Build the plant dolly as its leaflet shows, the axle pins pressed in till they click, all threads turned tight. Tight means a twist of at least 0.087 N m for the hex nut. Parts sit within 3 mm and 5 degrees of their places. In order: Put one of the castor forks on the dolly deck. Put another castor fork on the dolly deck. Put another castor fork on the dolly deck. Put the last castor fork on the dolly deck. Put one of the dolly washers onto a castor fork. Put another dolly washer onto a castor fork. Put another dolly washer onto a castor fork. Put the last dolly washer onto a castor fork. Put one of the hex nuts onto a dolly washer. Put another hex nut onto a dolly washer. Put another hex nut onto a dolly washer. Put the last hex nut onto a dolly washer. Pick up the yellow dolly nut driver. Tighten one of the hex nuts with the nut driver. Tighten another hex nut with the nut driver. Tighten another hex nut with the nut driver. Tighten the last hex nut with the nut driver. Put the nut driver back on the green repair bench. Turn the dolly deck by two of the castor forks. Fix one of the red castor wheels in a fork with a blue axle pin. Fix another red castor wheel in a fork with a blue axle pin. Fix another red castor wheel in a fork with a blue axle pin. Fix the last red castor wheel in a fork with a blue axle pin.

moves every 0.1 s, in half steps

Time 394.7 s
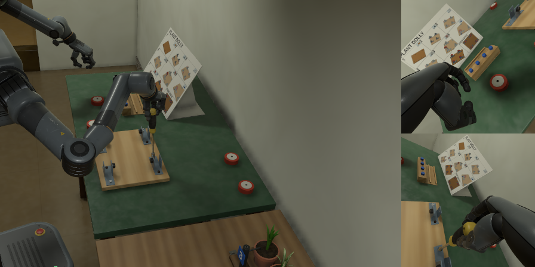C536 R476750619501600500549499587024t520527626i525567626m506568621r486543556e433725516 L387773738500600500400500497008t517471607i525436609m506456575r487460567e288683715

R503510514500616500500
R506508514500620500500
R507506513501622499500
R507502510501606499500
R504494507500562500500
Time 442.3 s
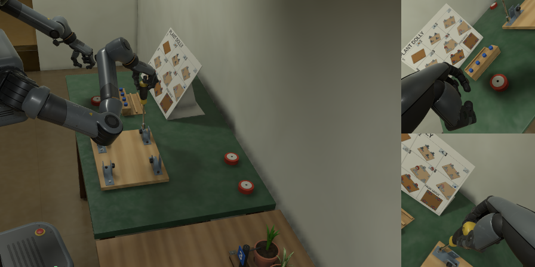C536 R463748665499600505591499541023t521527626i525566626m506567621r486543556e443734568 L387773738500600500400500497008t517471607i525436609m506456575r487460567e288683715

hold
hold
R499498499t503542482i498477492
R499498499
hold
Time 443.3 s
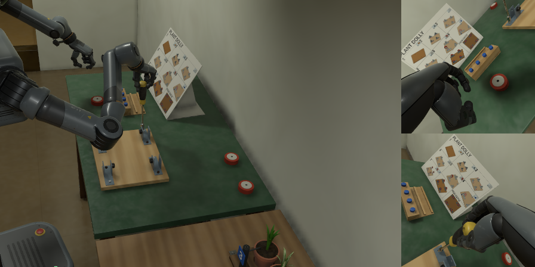C536 R462748664496600502554500584024t520527626i525566626m506568622r486543556e444732558 L387773738500600500400500497008t517471607i525436609m506456575r487460567e288683715

R506498494501380501500
R506498500501380501500
R504496501501380501500
R504496501501380501500
R504498501501380501500
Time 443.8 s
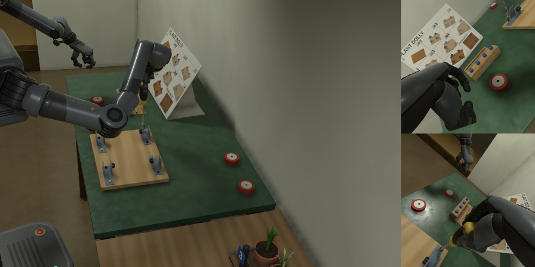C536 R463748664496600498458500591024t520527626i525566626m506568622r486543556e448723567 L387773738500600500400500497008t517471607i525436609m506456575r487460567e288683715

R501502501501388501500
R499508501500428503500
R499512501499482501500
R499510496499546499500
R499510493499596499500
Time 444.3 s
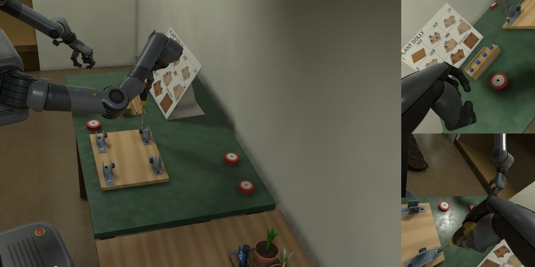C536 R463749665497600496419499559024t520527626i525566626m506568621r486543556e447718578 L387773739500600500400500497008t517471607i525436609m506456575r487460567e288683715

R500510492499618501500
R499510496499622501500
R494510500500620500500
R491510503500616500500e485536450
R493510501499618501500
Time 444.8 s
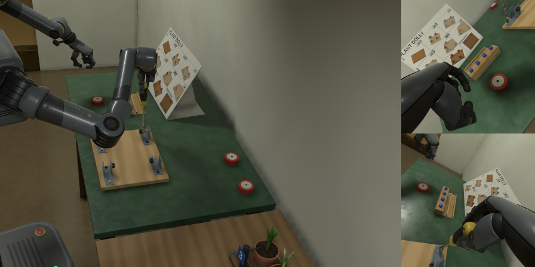C536 R463749664496600501514499599024t520527626i525566626m506568621r486543556e446729556 L387773738500600500400500497008t517471607i525436609m506456575r487460567e288683715

R494510503499620501500
R497508506500622500500
R497504506500618500500
R497496506500578500500
R497490503500526500500
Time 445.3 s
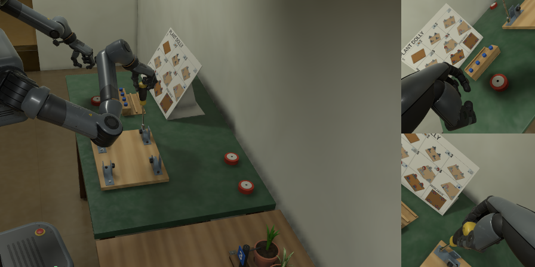C536 R462749665498600505590499544024t520527626i525566626m506568621r486543556e443734567 L387773738500600500400500497008t517471607i525436609m506456575r487460567e288683715

R501490496500462500500
R503494492499410501500
R503498492500384500500
R503496494501380501500
R503496497501380501500
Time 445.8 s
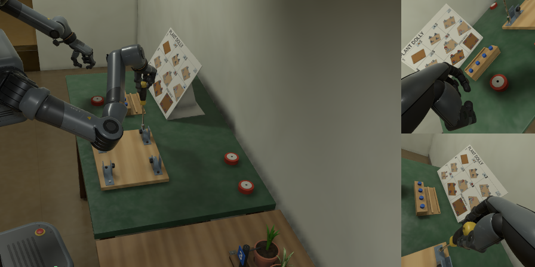C536 R462749664495600501536501593024t519527626i525566626m506568621r486543556e445730557 L387773738500600500400500497008t517471607i525436609m506456575r487460567e288683715

R504496499501380501500
R506496500501380501500
R504496501501378501500
R503498503503378503500
R503502503501386501500
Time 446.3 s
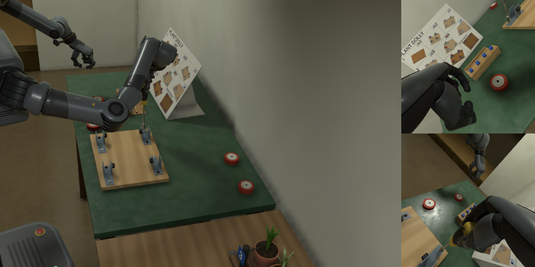C536 R464748663496600497440500580024t519527626i525566626m506568621r486543556e448720573 L387773738500600500400500497008t517471607i525436609m506456575r487460567e288683715

R500508503501426501500
R497514500500476500500
R499512496499540499500
R499510493497592500500t506542482
R499510493499616501500
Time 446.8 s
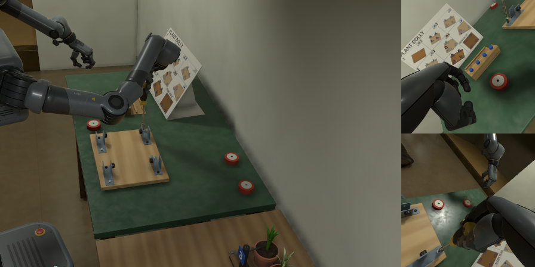C536 R463750664496600497431500573024t519527626i525566626m506568621r486543556e447721573 L387773738500600500400500497008t517471607i525436609m506456575r487460567e288683715

R499510496500620500500
R494510500500620500500
R491510503500618500500
R493510504499618501500
R494510503499620501500
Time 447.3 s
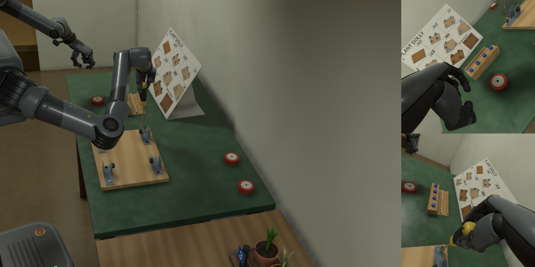C536 R462750664496600502533500595024t521527626i525566626m506567621r486543556e446729555 L387773738500600500400500497008t517471607i525436609m506456575r487460567e288683715

R497508503500622500500
R497504506500618500500
R497498506500582500500
R497490503500532500500
R499490499500468500500
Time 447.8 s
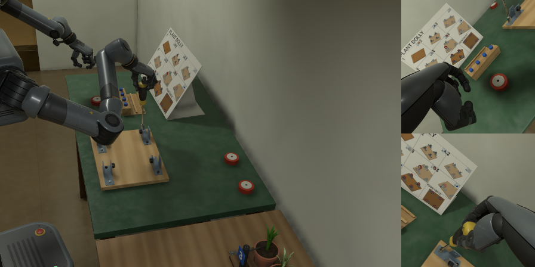C536 R462749665498600505591500542024t521527626i525567626m506567621r486543556e443733567 L387773739500600500400500497008t517471607i525436609m506456575r487460567e288683715

R501494493500414500500
R503496492500386500500
R504496493501380501500t503542482
R503496497501382501500
R503496500501384501500
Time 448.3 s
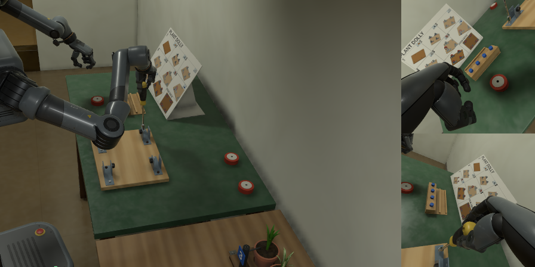C536 R462749663495600500527501596024t520527626i525567626m506568621r486543556e446727556 L387773738500600500400500497008t517471607i525436609m506456575r487460567e288683715

R506496500501384501500
R506496500503382503500
R504498501503380503500
R503500503501380501500
R499500504500414500500
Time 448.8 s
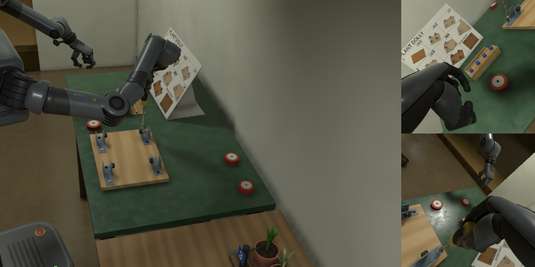C536 R464749663496600496420499560024t520527626i525566626m506568621r486543556e447717577 L387773738500600500400500497008t517471607i525436609m506456575r487460567e288683715

R497498503500462500500
hold
hold
hold
hold
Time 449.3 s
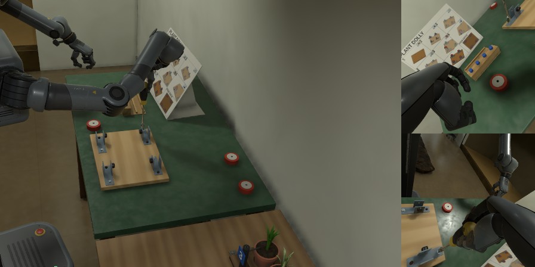C536 R464748663497600496411499546024t520527626i525566626m506568621r486543556e446715583 L387773738500600500400500497008t517471607i525436609m506456575r487460567e288683715

hold
R500500503
hold
hold
hold
